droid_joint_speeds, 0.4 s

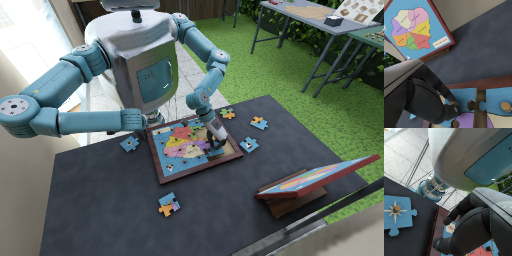R joints 100 67 -108 126 117 -69 -87, 299 -226 77, 1 1 -100, -71 71 0, 16, tips 15 25 124, 15 69 126, 7 44 74. L joints 83 -2 -85 73 36 -86 84, 574 -62 69, 0 -1 -100, -99 -14 0, 2, tips 15 -33 125, 16 -55 126, 7 -44 68. Torso joints 257. Base. Camera 796 -450 677, -45 49 -75, 74 67 -1

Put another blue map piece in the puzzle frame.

[-0.16, 0.21, -0.10, 0.25, -0.34, -0.45, -0.76, 0.83, 0.000, 0.000, 0.000, 0.000, 0.000, 0.000, 0.000, 0.000, 0.000, -0.05, -0.10, -0.03, -0.14, -0.06, 0.00, 0.09, 1.00, 0.000, 0.000, 0.000, 0.000, 0.000, 0.000, 0.000, 0.000, 0.000, 0.000, 0.000, 0.000, 0.000]
